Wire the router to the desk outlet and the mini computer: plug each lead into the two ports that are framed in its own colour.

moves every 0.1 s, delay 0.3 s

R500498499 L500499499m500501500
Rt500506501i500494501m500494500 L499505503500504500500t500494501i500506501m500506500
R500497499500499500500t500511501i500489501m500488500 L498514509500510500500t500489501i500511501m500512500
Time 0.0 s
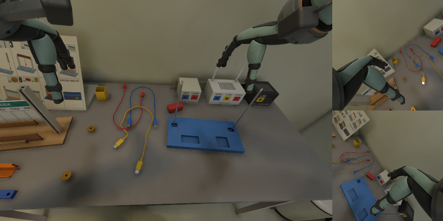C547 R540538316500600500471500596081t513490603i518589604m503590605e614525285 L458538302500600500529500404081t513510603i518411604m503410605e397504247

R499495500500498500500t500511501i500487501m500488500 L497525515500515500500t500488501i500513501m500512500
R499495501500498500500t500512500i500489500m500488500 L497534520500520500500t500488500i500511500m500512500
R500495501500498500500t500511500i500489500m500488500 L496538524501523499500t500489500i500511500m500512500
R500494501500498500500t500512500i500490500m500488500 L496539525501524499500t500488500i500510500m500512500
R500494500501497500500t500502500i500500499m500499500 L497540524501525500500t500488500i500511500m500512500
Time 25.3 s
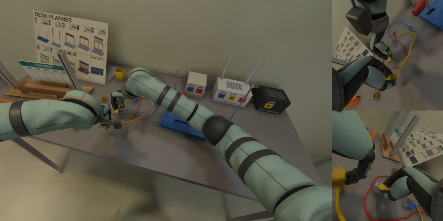C547 R457607349485597482424500565012t512526604i517550606m503552605e546580308 L454601326494600500509500400012t512474604i517450605m504450605e396547263

R511447501500510500500 L490452497500508501500
R515449502500513500500 L490452498499509500500
R519451503500515500500 L490452497499509500500t501485495i500508497
R522451503500517500500 L490453497500508500500
R523451503500519500500 L490453497500508500500
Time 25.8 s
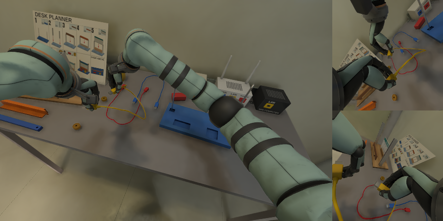C547 R461578350484597484431500572012t512526604i517550606m503552605e547565314 L449576325493600501496501400012t512474604i517450605m504450605e391534257

R522452504501519500500 L490453497500508500500
R522452504501519499500 L490453497500508500500
R523452503500520499500 L490453497500509500500
R523452503500519500500 L491454497500509500500
R522453503500518500500t501517494 L491456498500508501500
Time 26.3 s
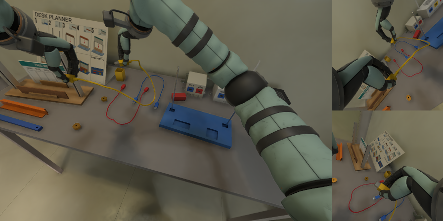C547 R472552352479597491459499591012t512526604i517550606m503552605e553546316 L443550324494600501480500402012t513474604i517450605m504450605e389524251

R521456503500518500500 L492459498500507501500
R518461502500516500500e495474492 L493464497500506500500
R515467502500513500500 L494470498500505500500
R511474502501510499500 L495476498501504500500
R509481501501507499500 L497482498501503500500
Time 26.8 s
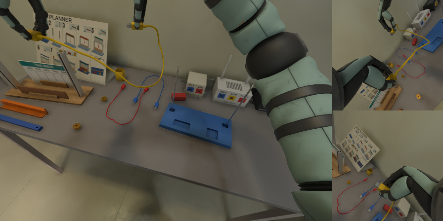C547 R484526355477597499494500600012t512526604i517550606m503552605e555525313 L438525323493600502464500407012t513474604i517450605m504450605e391515249

R505489499500504500500 L499490498
L500497499500500501500
hold
hold
L501498499
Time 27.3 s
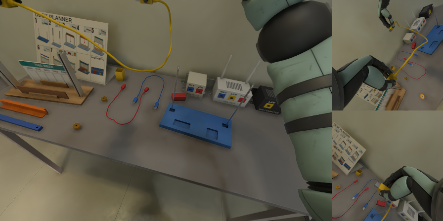C547 R489514357478597503512500599012t512526604i517550606m503552605e553515310 L435514322494600503458500409012t513474604i517450605m504450605e394511250

hold
R502499498
hold
R501499498
hold
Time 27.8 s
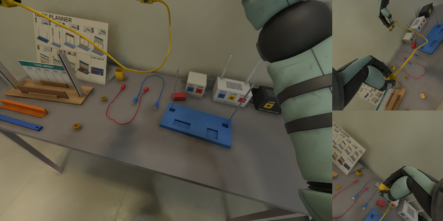C547 R489514357478597503512500599012t512526604i517550606m503552605e553515310 L435514323493600503458500409012t513474604i517450605m504450605e394511250

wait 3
B501501495
B504503487
B507505479
Lt501485495m500508496 B510506471
B513508462
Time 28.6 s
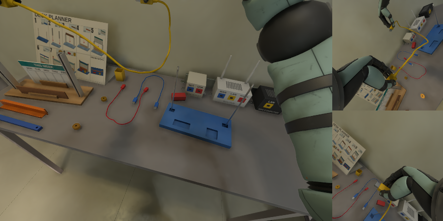C547 R489514357478597503512500599012t512526604i517550606m503552605e553516310 L435514323493600503458500409012t513474604i517450605m504450605e394511250

B516510454
B518511447
B519512441
B521513435
B524514431
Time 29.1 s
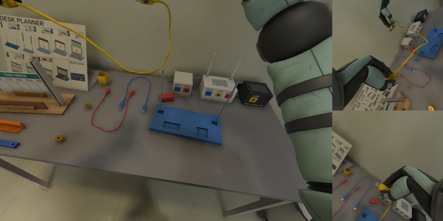C547 R489514357478597503512500599012t512526604i517550606m503552605e553516310 L435514323493600503458500409012t513474604i517450605m503451605e394511250

B525515427
B526516424
B527516421
B527516421
B527516421
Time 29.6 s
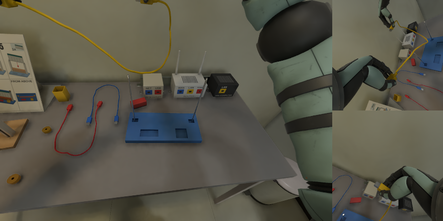C547 R489514357478597503512500599012t512526604i517550606m503552605e553516310 L435514323493600503458500409012t513474604i517450605m503451605e395511250

B526516421
B526515424
B525515427
B524514430
B522513435
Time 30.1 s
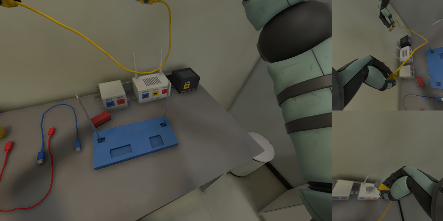C547 R489514356478597503512500599012t512526604i517550606m503552605e553516310 L435514323493600503458500409012t513474604i517450605m503451605e395511250

Rt500516495 B520512441
B517511447
B515510454
B513508462
B510506470
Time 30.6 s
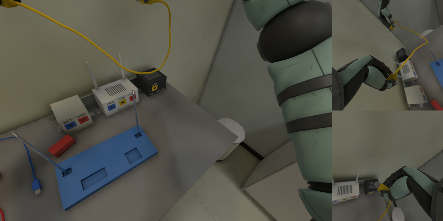C547 R489514356478597503512500599012t512526604i517550606m503552605e553515310 L435514323493600503458500409012t513474604i517450605m503451605e395511249

Rt502517495 B507505478
B504503487
hold
hold
hold
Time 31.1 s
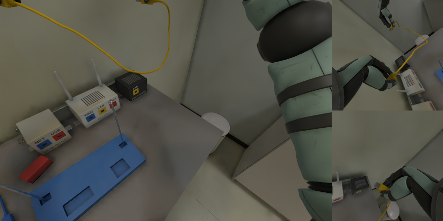C547 R489514356478597503512500599012t511526605i517550606m503552605e553515309 L435514322493600503458500409012t513474604i517450605m503451605e394511250

hold
hold
hold
hold
Rt503517494
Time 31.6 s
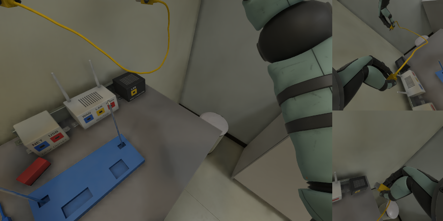C547 R489514356478597503512500599012t511526605i517550606m503552605e553516310 L435514323493600503458500409012t513474604i517450605m503451605e394511250

hold
R501500498 L501500499
R501511500500502501500 L504511501500501500500
R500524502500505501500 L507523502500503500500
R500535503500507502500 L509535504500504500500
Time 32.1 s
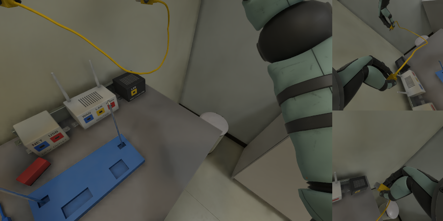C547 R489514356478597503512500599012t511526605i517550606m503552605e553516310 L435514323493600503458500409012t513474604i517450605m503451605e394511250

R500543504500508503500 L510543506501505500500
R500546504500509503500 L511546506501505500500
R499547504500510503500e504528507 L512547506500505500500
R499548504500510503500e503529506 L512548506500505500500t499485495m500507497
R500548504500509502500e501529505 L512548506501505500500
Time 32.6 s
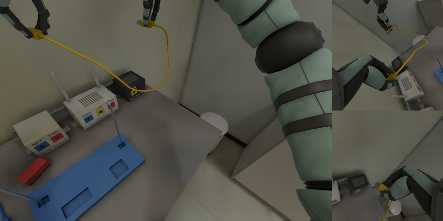C547 R489530358475597505521500598012t511526604i517550606m503552605e558524313 L439530325493600504453501412012t513474604i517450605m503451605e391520251

R500548504500509502500 L512548506501505500500
R499548504500510503500 L512548506500506500500
R499548504500510503500 L512548506500506500500
R500548504501509502500 L512548506501505500500
R500548504501509502500 L511548506501505500500
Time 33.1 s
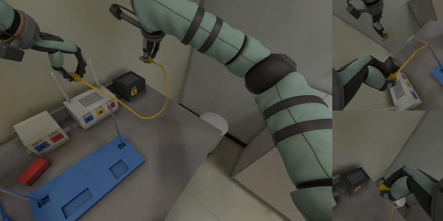C547 R488561362472595511541502591012t511526604i517550606m503552605e560542316 L446561330493600506444501417012t513474604i517450605m503451605e389538255

R499547503501509503500 L511547505500505500500
R499546503501508502500 L510546505500504500500
R500543503501507502500 L509544504501504500500
R500538501501505502500 L507538502
R500531500501503501500 L504531501501501500500
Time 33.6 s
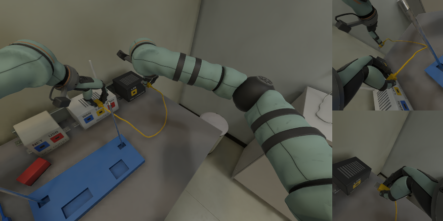C547 R487586365470594517555503583012t511526604i517550606m503552605e559553316 L451586333494600506436501423012t512474604i517450605m503451605e391552258

R501523500 L502524500500501501500
R501516499 L502518499
R500508499 L501509499
hold
R501498498
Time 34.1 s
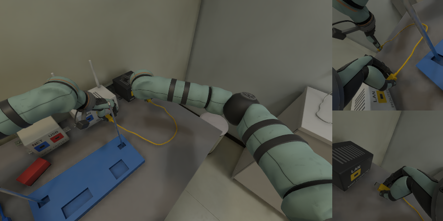C547 R487606366469593520562503578012t511526604i517550606m503552605e557564314 L454606335494600507433501426012t512474604i517450605m503451605e394564259

R501498498
R501498499500501500500
hold
R497498502499501499500t504517495i501487496 L496498503501501499500
R490497507498502497500 L488498509501501498500
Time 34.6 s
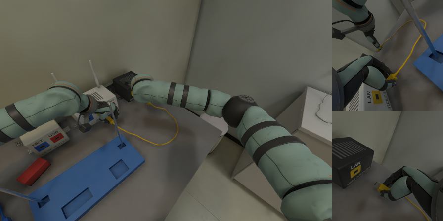C547 R487609366469593520562503578012t511526604i517550606m503552605e557566314 L454609335493600507433501426012t512474604i517450605m503451605e394566259

R486497511496504496500 L485499511500501498500
R484498511496504495500t502517494i499489496 L486499510
R485498511496504496500 L491498506
R486497511497503497500
R488497509499502498500
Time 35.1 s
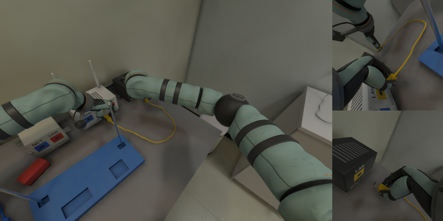C547 R483609370473595518565504576012t513526605i519550606m503552605e549565314 L450609339496600508432503427012t512474604i517450605m503451605e394566259

R491497507500501499500 L501498499
R495497504
hold
hold
R502499498
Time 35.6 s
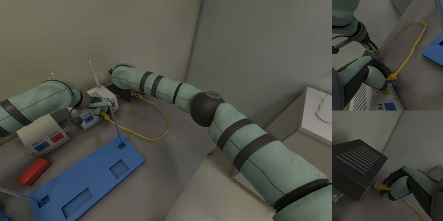C547 R476609376480597514569504572012t513526605i519550606m503552605e531561310 L448609341496600508432503427012t512474604i517450605m503451605e394566259

hold
R501498498
hold
L500498500500499500500
L498498501
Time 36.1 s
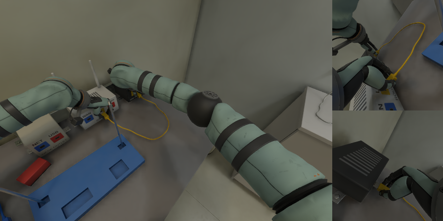C547 R475609376480597514569504572012t513526605i519550606m503552605e530561310 L448609341496600508432503427012t512474604i517450605m503451605e394566259

L497499502
L498499502
L498498502
Rt503517494i498488495 L497498502
L496499502
L496499502
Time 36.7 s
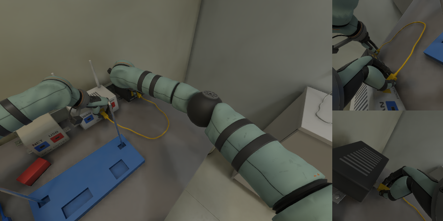C547 R475609376480597514569504572012t513526605i519550606m503552605e530561310 L446609342496600508432503426012t513474604i517450605m503451605e394566259

L496498503
L495498503
L494499503
L500499499t496486495i500508497
hold
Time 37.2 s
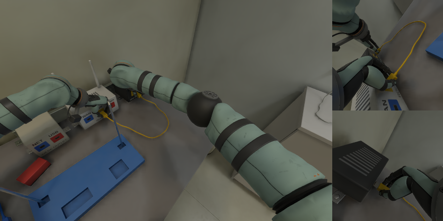C547 R475609376480597514569504572012t513526605i519550606m503552605e530561310 L445609343496600507432503427012t514474604i517449605m503451605e395566260

hold
hold
hold
hold
L502499498
